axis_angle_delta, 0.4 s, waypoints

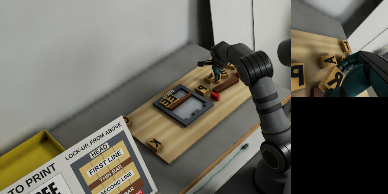R 517 -252 76, -5 5 -100, 61 -79 -7, 45, tips 13 9 104, 18 67 105, 3 67 106. Base. Camera -239 719 1082, 59 -45 -67, -67 -74 -9

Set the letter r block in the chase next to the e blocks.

position: 6.2 12.6 -0.3; rotation: 0.06 0.08 1.00 41.8; gripper: 3.1; thumb: 0.1 1.5 -0.2; index: 0.0 -0.9 -0.1; middle: 0.0 -0.6 -0.1
